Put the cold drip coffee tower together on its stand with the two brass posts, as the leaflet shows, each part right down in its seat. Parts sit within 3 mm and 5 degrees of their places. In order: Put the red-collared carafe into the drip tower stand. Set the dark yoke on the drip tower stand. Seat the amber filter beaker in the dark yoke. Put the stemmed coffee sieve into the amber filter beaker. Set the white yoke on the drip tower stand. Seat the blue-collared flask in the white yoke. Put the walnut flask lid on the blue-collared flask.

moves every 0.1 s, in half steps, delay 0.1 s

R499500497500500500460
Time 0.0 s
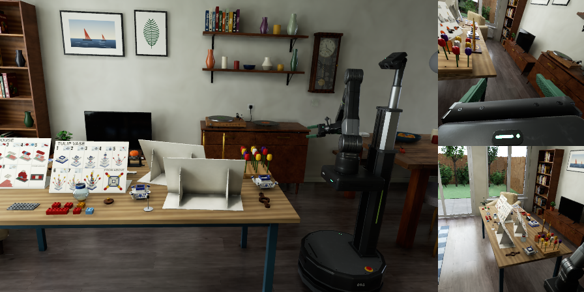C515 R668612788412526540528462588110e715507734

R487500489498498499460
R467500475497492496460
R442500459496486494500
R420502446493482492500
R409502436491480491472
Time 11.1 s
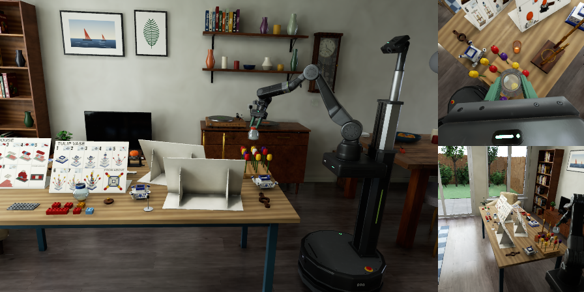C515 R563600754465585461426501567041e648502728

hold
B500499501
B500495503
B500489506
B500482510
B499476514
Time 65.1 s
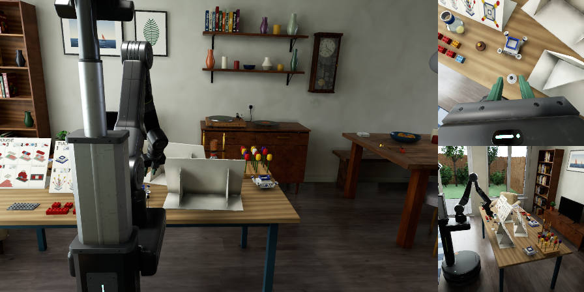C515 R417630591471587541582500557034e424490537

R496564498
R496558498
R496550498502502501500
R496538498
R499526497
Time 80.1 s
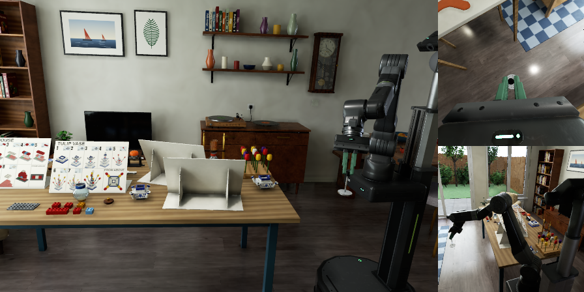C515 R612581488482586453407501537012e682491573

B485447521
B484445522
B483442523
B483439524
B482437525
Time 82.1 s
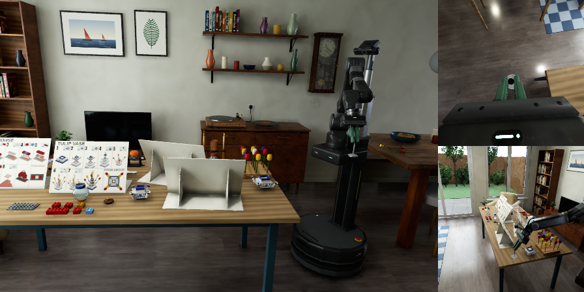C515 R669581603502586450400501498012e701491706

B480429528
B480431527
B481432527
B482434526
B482436525
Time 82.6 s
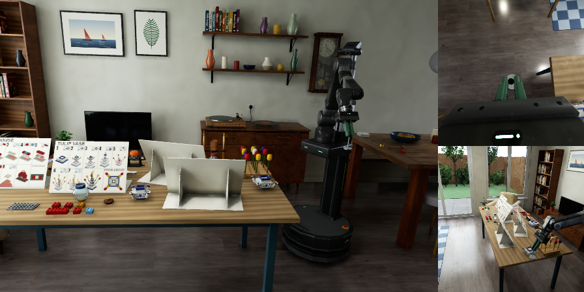C515 R677581635507586450401501488012e698491742

B482438524
B483440524
B484443523
B485445522
B485448521
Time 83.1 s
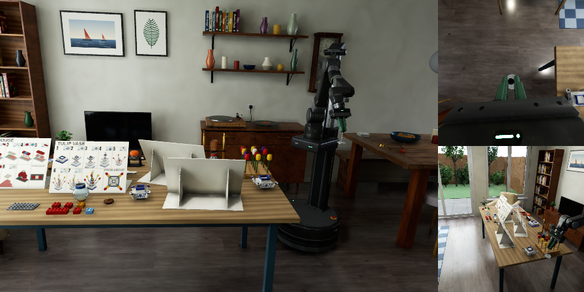C515 R680581664511586451402501479012e691491773

B486451519
B486454518
B487457517
B489461516
B490464514
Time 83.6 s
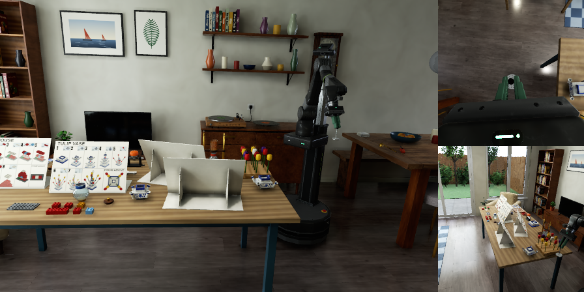C515 R681581687515586452404501472012e684491796

B491468513
B491471511
B492475510
B493479508
B495483507
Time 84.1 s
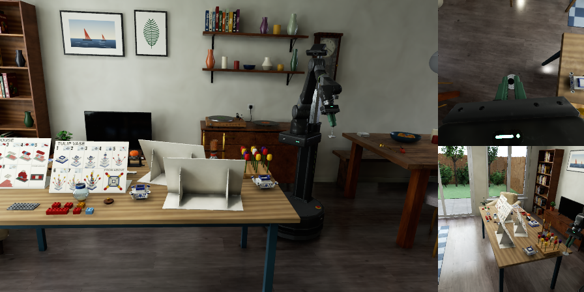C515 R680581701517586452405501468012e679491811

B496486505
B497490504
B499494502
hold
B501498501
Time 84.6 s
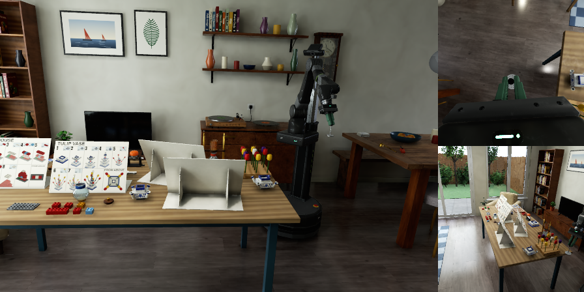C515 R680581706517586453406501467012e676491817

B501495502
B503491503
B504487504
B505483506
B506480507
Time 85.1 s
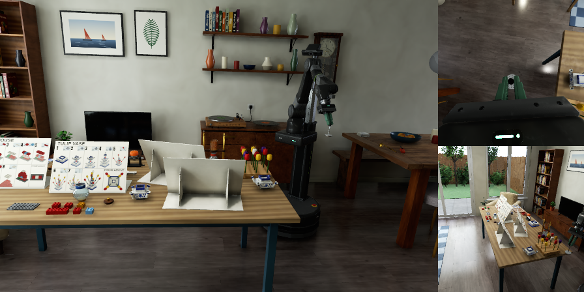C515 R677581708518586453406501466012e673491819

B508477508
B509473508
B509470510
B510467511
B512464512
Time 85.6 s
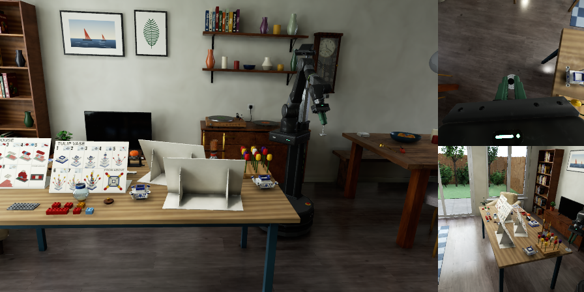C515 R670581714519586454407501462012e662491824

B513460513
B514457514
B514455515
B515452516
B517449517
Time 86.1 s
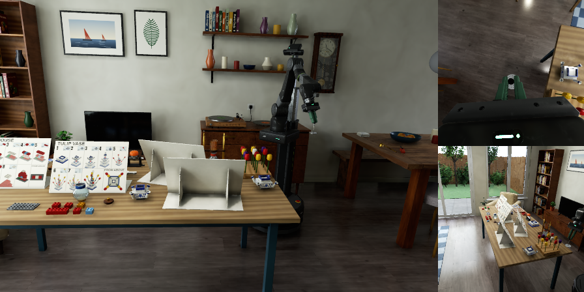C515 R657581723522586455409501458012e644491833

B518447517
B518445518
B519442519
B520440520
B520438520
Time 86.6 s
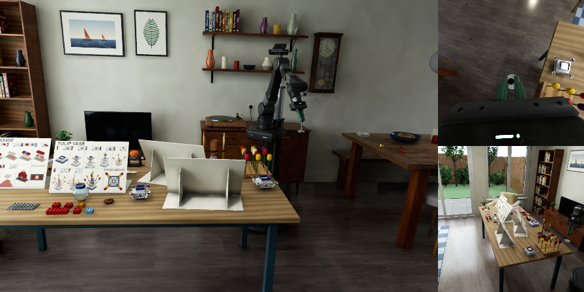C515 R639581734525586456412501452012e620491842

B521436521
B522435522
B522433522
B522432522
B523430523
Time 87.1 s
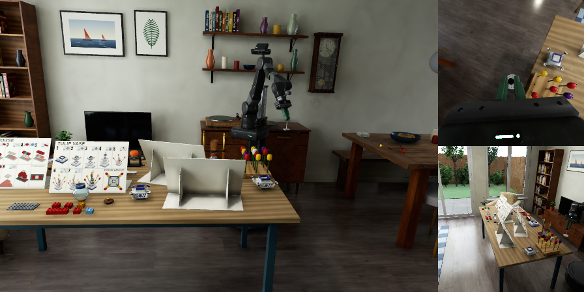C515 R617581745528586458417501445012e589491852

B524429524
B524428524
B524428524
B524428524
B525427524
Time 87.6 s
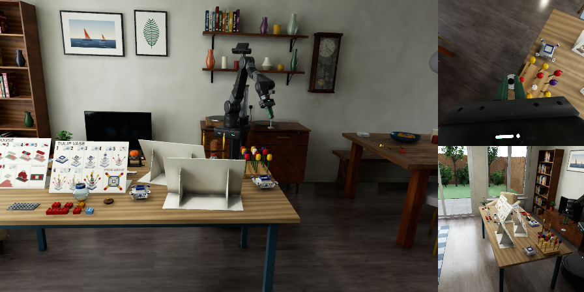C515 R591581755532586461422501438012e555491859

B525426524
B524426524
B524427524
B524428524
B525428524
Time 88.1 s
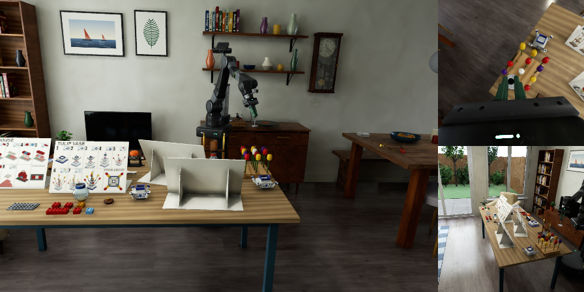C515 R564581763535586464428501431012e519491863

B524428524
B524429524
B523430523
B523431522
B522432522
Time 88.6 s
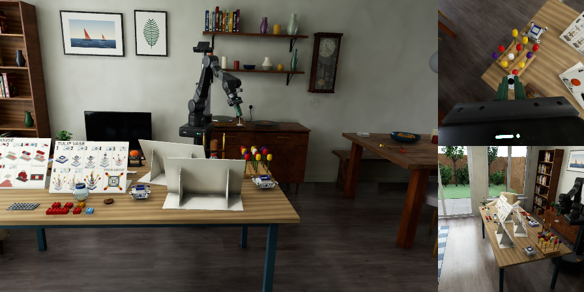C515 R538581769538586467434501425012e483491864

B522434522
B521436522
B521438521
B520440520
B519441519
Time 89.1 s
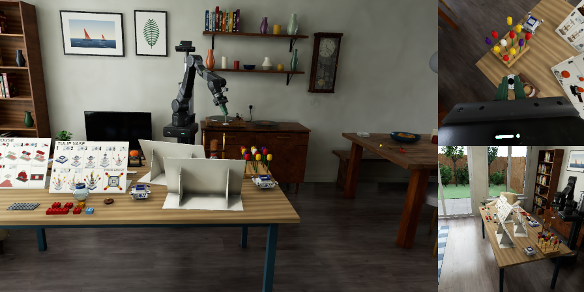C515 R514581772541586470441501420012e451491863

B518443518
B518446518
B517449517
B516451516
B515454515
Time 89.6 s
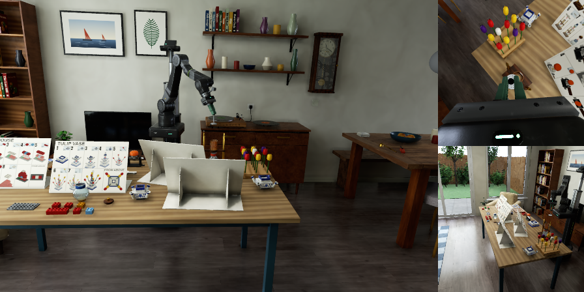C515 R493581773543586473446501416012e424491859

B514457514
B513460513
B512463513
B511466512
B510469510
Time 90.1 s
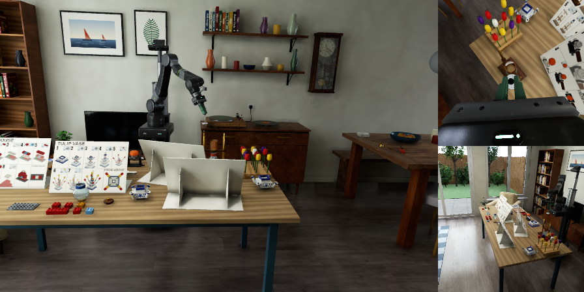C515 R477581773544586476451501413012e403491855

B509472509
B508475508
B506479507
B505483506
B504486505
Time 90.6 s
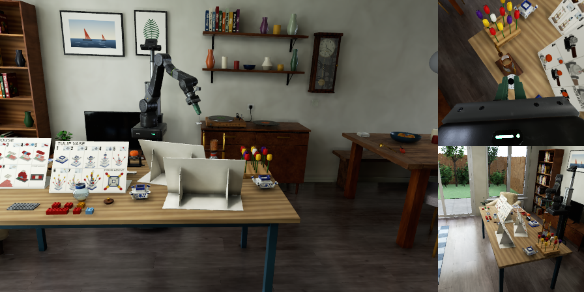C515 R467581772545586477453501412012e390491852

B504489503
B502493502
hold
hold
hold
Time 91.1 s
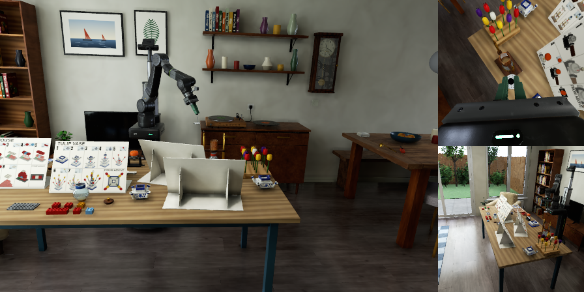C515 R465581772545586477454501411012e386491851

hold
hold
R517498497500498500500
R540498491
R567498486500496500500
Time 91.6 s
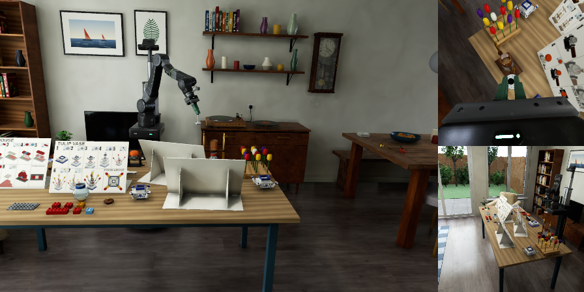C515 R468581772545587478455501411012e387491851

R580502481498494499500
R583526480498494499500
R578552482
R568566484499498497500
R554568489499496497500
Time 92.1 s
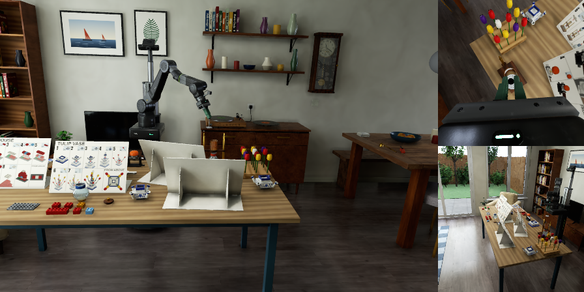C515 R489589766545587479458500409012e402502843

R534564494
R517556497
R504546500
R497536501
R496518503
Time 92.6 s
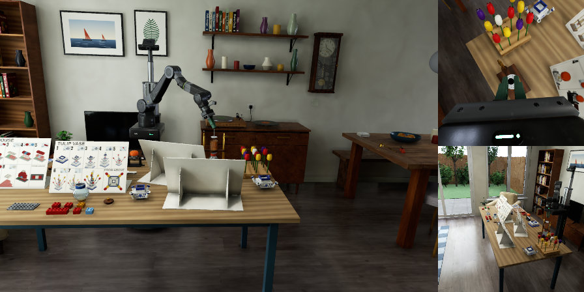C515 R496605765547586480460500409012e411513838

hold
hold
R497498501
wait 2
R498500504
R498504504499500502500
R498508504
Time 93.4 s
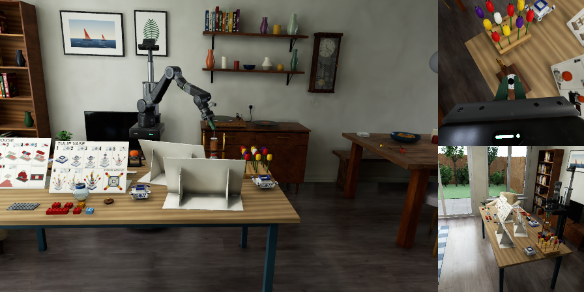C515 R496607765547586480460500409012e412514837

R498508504
R496508503
R497508501
R499508502
R499508502
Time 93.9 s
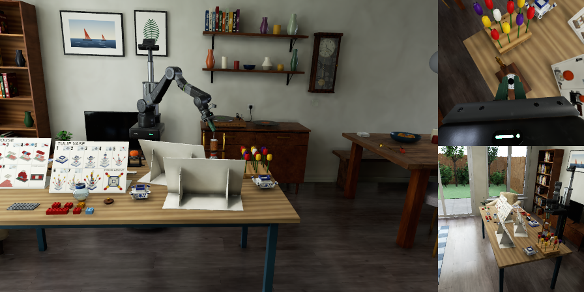C515 R496610765546587480460500409012e413515837

R496506503
hold
hold
R499496502
hold
R499508502
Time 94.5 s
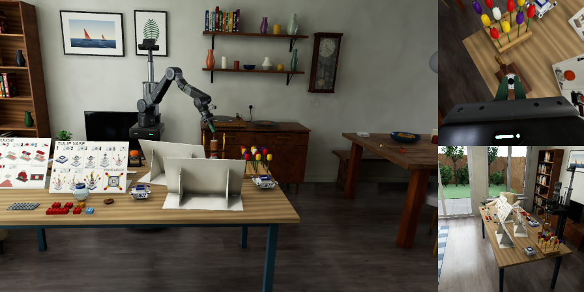C515 R496611765546586480460500409012e413515837

R496524503
R496540503
R497548501
R497544501
R497534501
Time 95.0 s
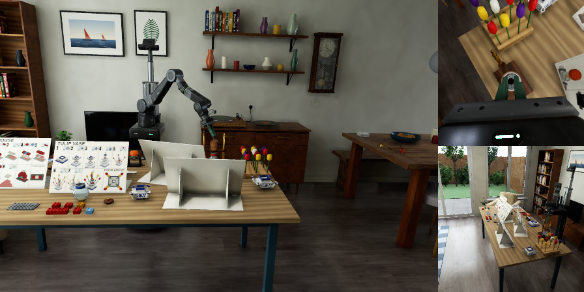C515 R496620765546587480460500409012e415519835

R499522502
R499514502
R498508504
R496502503
hold
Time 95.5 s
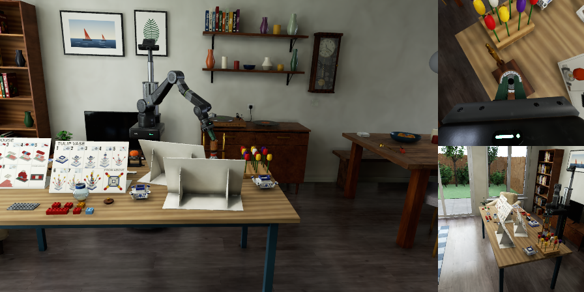C515 R496625765546586479460500409012e417522834

hold
R499500502500500500514
hold
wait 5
R497496501
hold
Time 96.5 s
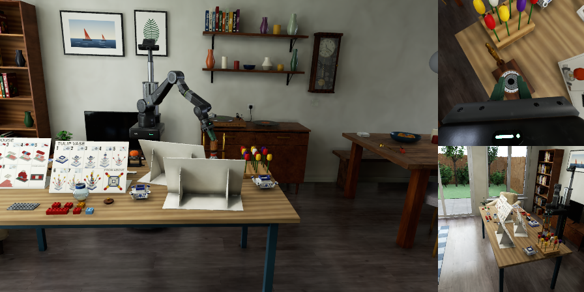C515 R496626765546587480460500409026e417522834

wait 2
R488478507
R476454513
R462428519
R450414520500500500540
R435414515500500500540
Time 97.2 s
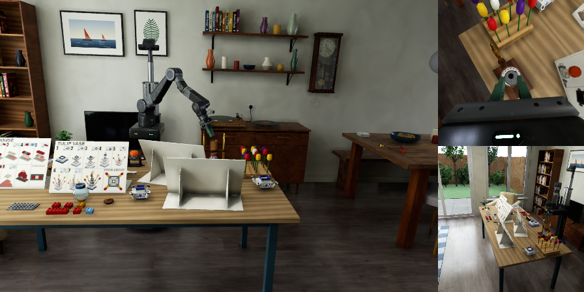C515 R491617767546586479460500409026e412515837

R420426504500500500540
R407456486500500500540
R399482471500500500540
R396500463500500500531
R394508462
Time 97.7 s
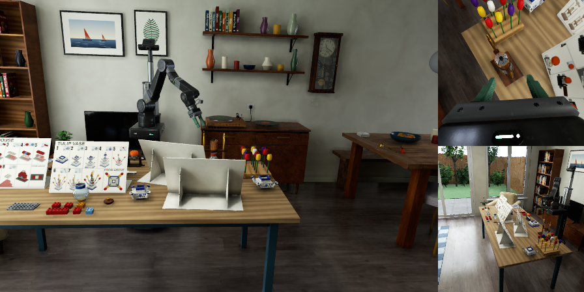C515 R470602765546586479459500409076e396501840

R394516462500502500500
R394520462
R396526463500502500500
R398530464500502500500
R399536465500502500500
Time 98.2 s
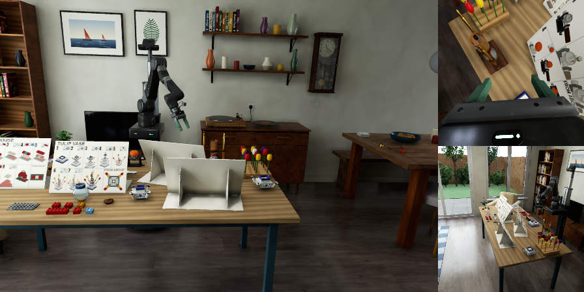C515 R442607754546586479458500409088e384498833

R400540463
R401544466500502500500
R405550467
R407552468500502500500
R407556466
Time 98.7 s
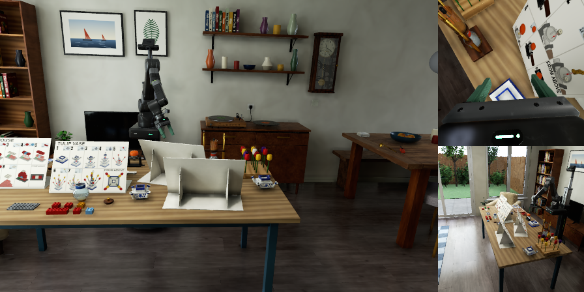C515 R416619744546586478457500410088e374502822

R407556466498502499500
R409556467
R409556467
R409556467500502500500
R408558469
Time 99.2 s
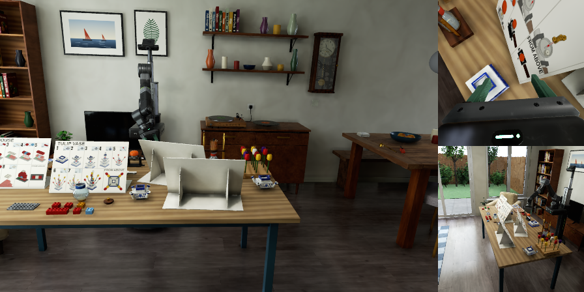C515 R391635734547585477456500410088e363512808

R408556469
R409556467498500499500
R409556467
R409558467
R411556468
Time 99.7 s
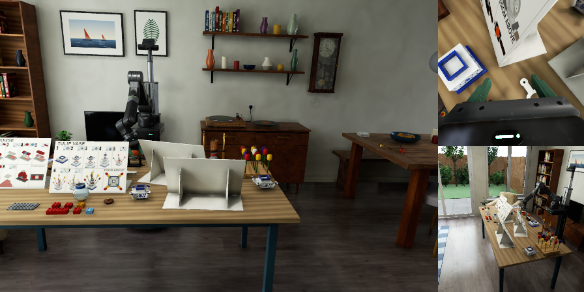C515 R367650725547585477456500410088e349525795

R415554470
R420550472500500500500
R439538479
R460526485498500499500
R481512493
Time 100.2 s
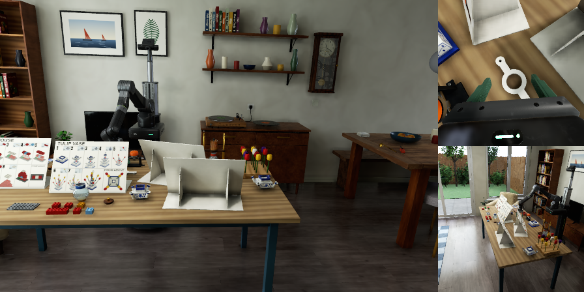C515 R345664717548585477456501410088e336541787

hold
hold
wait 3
R502498501
R503498499
hold
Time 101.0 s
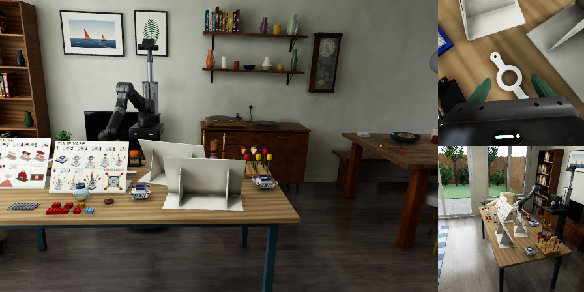C515 R343666716548585477456500410088e334543786

hold
R501498503
hold
R503504504
R506518505
R511528505500502500500
R512532503
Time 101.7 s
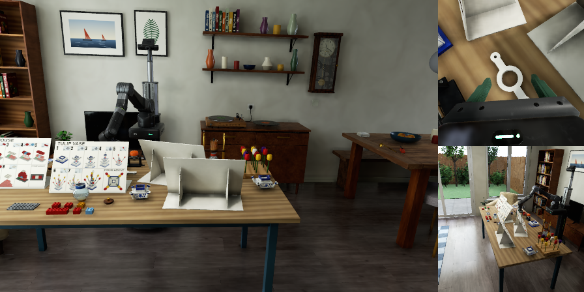C515 R344668716548585477456500410088e334544785

R513530502
R510522498
R507512499
hold
R501500503
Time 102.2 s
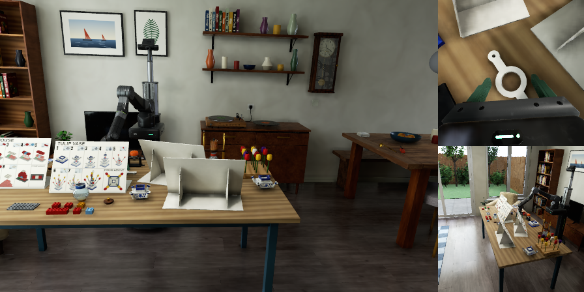C515 R346675716548585476455500411088e336549783

R499498502500500500468
hold
hold
hold
hold
hold
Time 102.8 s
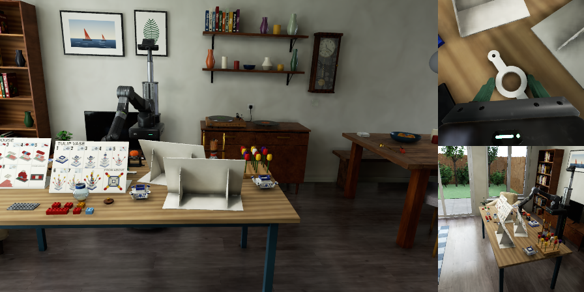C515 R346675716548585476455500411067e336550783

hold
hold
R501476503
R501452503
R500424500
R502406501
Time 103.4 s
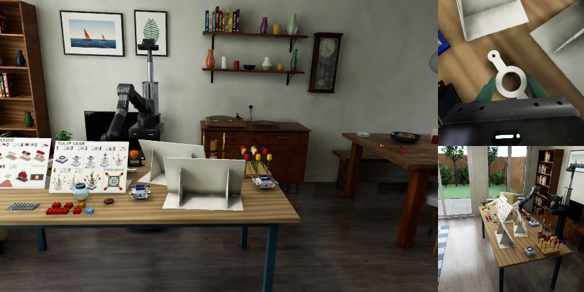C515 R346668716548585476455500411067e336546785

R511394505
R527396509
R549406515
R566418519
R578426522500502500500
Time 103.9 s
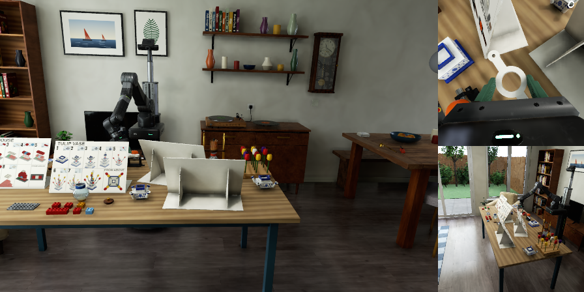C515 R353642718547585476455500411067e340527794

R581430526
R583432527
R584432525
R585434526
R584434525
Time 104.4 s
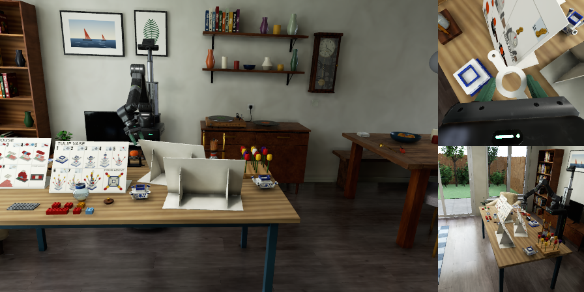C515 R375624724547585476454500411067e353512806

R584434527
R585436526
R587442527
R591446528
R593450529
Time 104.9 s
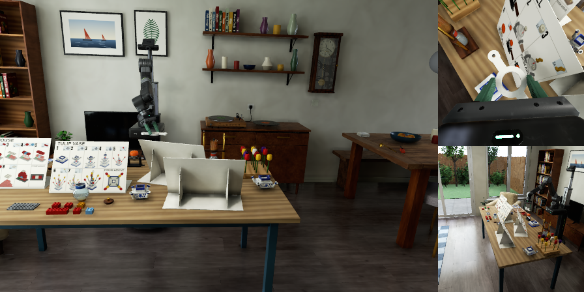C515 R399608731547585476454500411067e363502819

R594456530
R599470530
R602482532500498500500
R602492532498496499500
R602496532
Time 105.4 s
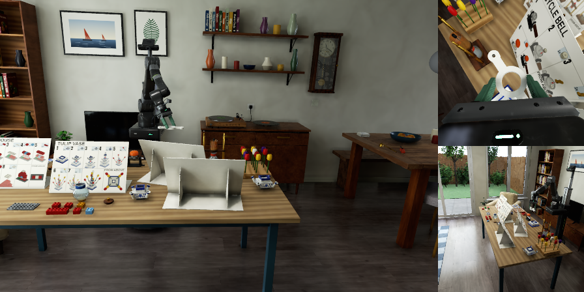C515 R426600739547585476455500411067e374498828

R602498532501498498500
R603498534501498498500
R602498534
R602498534500498500500
R602496532
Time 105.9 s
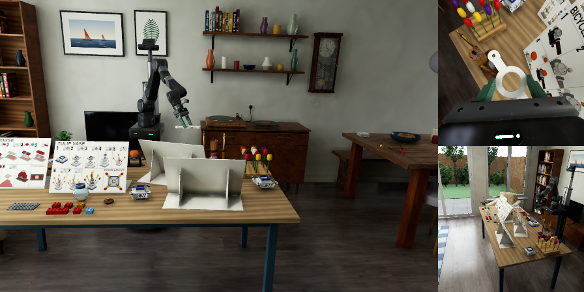C515 R454600748548585477456500410067e387501832

R602498532
R602498532
R601496531
R601496531
R594502530498502499500
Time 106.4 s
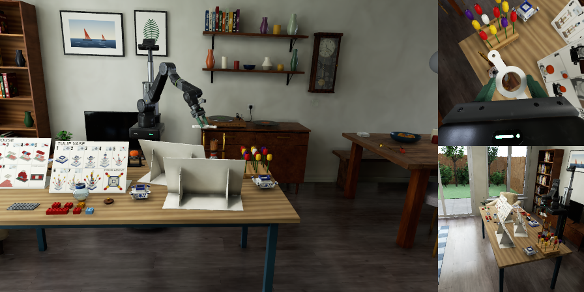C515 R482600756548585477457500410067e401507835

R573516524
R547530518
R520536510
R507534503
R499520502
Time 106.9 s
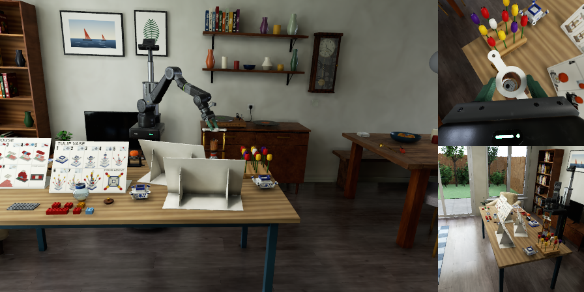C515 R497606760548585476456500410067e412515836

hold
hold
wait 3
R495498502
hold
hold
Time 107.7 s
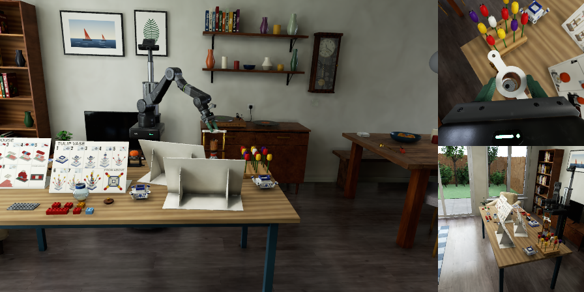C515 R496608760548585476456500410067e413516835

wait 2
R497498507
R497500512
R496500513501500498500
R497500512
R497500512
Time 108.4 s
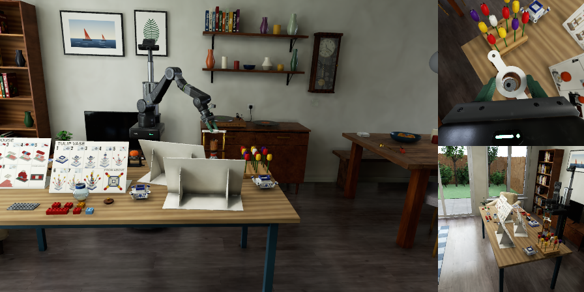C515 R496609762548584477456500410067e412515836

R498502513
R498502513
R497502510
R497504507
R498506504
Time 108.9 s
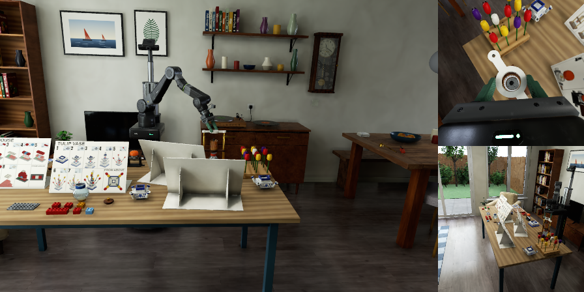C515 R496610764548584477456500410067e412514837

R498508504
R496508503
R496508503
R497508501
R497510501
